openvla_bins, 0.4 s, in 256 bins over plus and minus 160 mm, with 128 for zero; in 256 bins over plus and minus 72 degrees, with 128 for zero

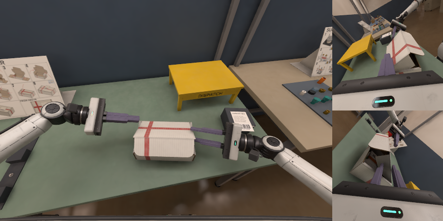R 110 96 522, -93 -11 34, 8 -99 -9, 31. L -120 35 509, 93 10 35, 6 90 -42, 0. Base. Head 0 50. Camera 578, 0 -65 -76

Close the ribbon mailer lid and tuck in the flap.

129 127 128 129 128 127 99 173 145 133 106 128 129 0 128 128 128 128 128
